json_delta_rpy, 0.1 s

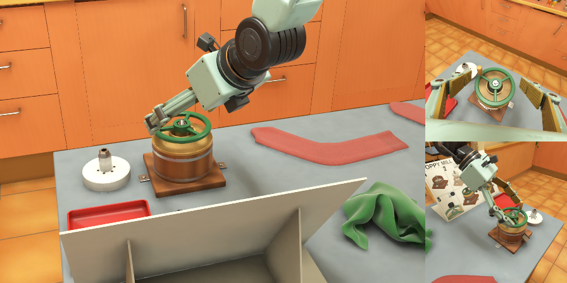R 851 420 152, 64 29 -71, 41 -91 0, 144. Camera -110 643 706, 81 -25 -53, -29 -96 1

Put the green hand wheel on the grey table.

{"arm": {"position": {"x": 0.4, "y": 0.4, "z": -3.6}}}
